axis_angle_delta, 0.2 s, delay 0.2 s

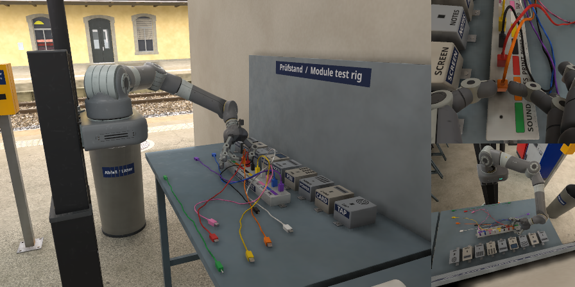R 603 124 55, -8 -74 -67, -100 7 4, 14, tips 0 -21 157, 30 95 176, 0 17 160, -30 94 177. Base. Camera -35 -1163 554, 35 89 -28, 93 -38 -3

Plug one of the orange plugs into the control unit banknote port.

position: 0.1 1.5 2.4; rotation: 0.60 -0.80 -0.01 5.0; gripper: 2.9; thumb: 0.0 -0.6 0.1; index: 0.0 2.3 -1.4; middle: 0.0 0.9 0.0; ring: 0.0 2.3 -1.3
base: 0.0 0.0 0.0
